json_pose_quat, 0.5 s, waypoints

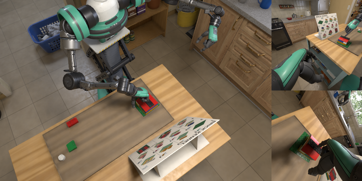R 497 -153 998, 24 -17 -95, 10 98 -15, 56, tips 15 -1 124, 15 96 126, 6 44 74, -10 41 66, -22 39 60. L 477 373 1060, -28 -50 -82, -87 49 0, 38, tips 15 -10 124, 15 -84 125, 6 -43 74, -10 -40 66, -21 -39 59. Base. Camera 892 -485 2014, -40 31 -86, 66 75 -4
{"right": {"position": [0.497, -0.153, 0.998], "rotation": [0.126, 0.041, 0.988, -0.083], "gripper": 0.056, "thumb": [0.015, -0.001, 0.124], "index": [0.015, 0.096, 0.126], "middle": [0.006, 0.044, 0.074], "ring": [-0.010, 0.041, 0.066], "little": [-0.022, 0.039, 0.060]}, "left": {"position": [0.477, 0.373, 1.060], "rotation": [0.260, 0.484, -0.822, 0.152], "gripper": 0.038, "thumb": [0.015, -0.010, 0.124], "index": [0.015, -0.084, 0.125], "middle": [0.006, -0.043, 0.074], "ring": [-0.010, -0.040, 0.066], "little": [-0.021, -0.039, 0.059]}, "base": [0.000, 0.000, 0.000]}

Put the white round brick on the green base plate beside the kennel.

{"right": {"gripper": 0.070, "thumb": [0.015, -0.012, 0.122], "index": [0.015, 0.105, 0.123], "ring": [-0.010, 0.041, 0.065], "little": [-0.021, 0.039, 0.059]}, "left": {"position": [0.477, 0.372, 1.060], "rotation": [0.261, 0.483, -0.822, 0.155], "gripper": 0.039, "ring": [-0.010, -0.040, 0.065], "little": [-0.021, -0.040, 0.059]}}
